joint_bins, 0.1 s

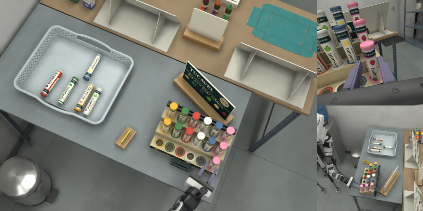R joints 106 31 -47 109 -124 50 -22, 617 -520 991, 90 -40 -15, -40 -92 1, 35. Torso joints 646. Base. Camera 244 -262 2494, 37 1 -93, 19 -98 7

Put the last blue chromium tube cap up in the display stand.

133 129 122 137 131 131 122 81 128 128 128 128
